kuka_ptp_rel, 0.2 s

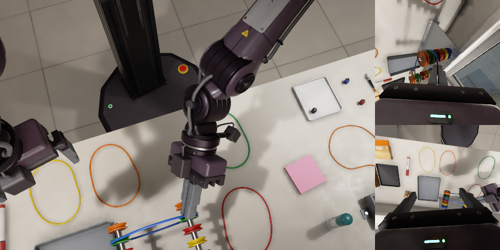R joints -17 137 22 106 -72 42 129, 447 -348 362, 0 0 -100, 0 100 0, 110. L joints 100 7 -119 89 -20 -26 79, 591 -163 208, 62 -53 -58, 77 25 59, 2. Torso joints 820. Camera 679 -207 915, -31 17 -93, 50 87 -1

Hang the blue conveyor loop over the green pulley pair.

R: PTP_REL {A1 -0.06, A2 0.14, A3 0.16, A4 0.02, A5 0.00, A6 0.06, A7 0.17}
L: PTP_REL {A1 0.56, A2 -2.64, A3 1.09, A4 -1.53, A5 -4.38, A6 -0.23, A7 0.68}
L: GRIP(0.4)
